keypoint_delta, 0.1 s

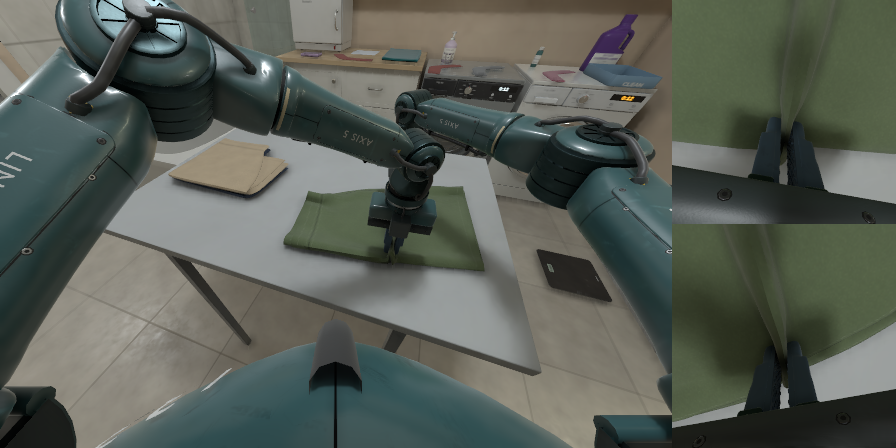R 161 368 509, -1 100 -1, -97 -1 23, 8. L 118 368 301, 1 100 0, 97 -1 -24, 8. Base. Head 0 45. Camera 1196, 0 71 71, 100 0 0

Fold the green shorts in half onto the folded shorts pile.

R500490500495499502504499500 L500490500496500501504500499 B500500500 E500500
